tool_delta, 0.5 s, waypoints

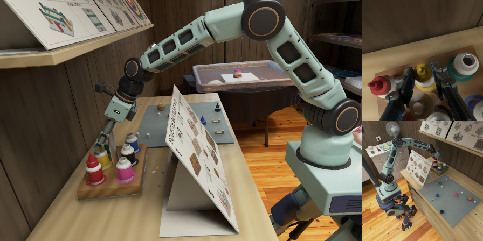R -292 369 697, -58 82 -1, -2 0 100, 31. Base. Camera 1342, -3 40 92, 100 7 0

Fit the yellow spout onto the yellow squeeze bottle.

R490500513500498500491 B500500500
